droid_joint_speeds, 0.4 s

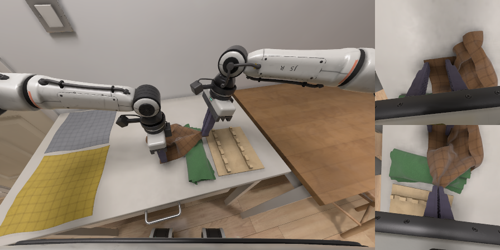R joints 100 29 -99 97 -76 77 -38, 453 -67 884, -4 16 -99, 97 23 0, 3. L joints 96 31 -105 112 90 -77 3, 394 97 816, 0 0 -100, 97 22 0, 40. Torso joints 294. Base. Head 0 48. Camera 149 0 1261, 67 0 -74, 0 -100 0

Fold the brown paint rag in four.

[0.00, 0.00, 0.00, 0.00, 0.00, 0.00, 0.00, 1.00, -0.02, -0.01, -0.01, -0.01, -0.02, 0.01, 0.00, 0.69, 0.000, 0.000, 0.000, 0.000, 0.00, 0.00]
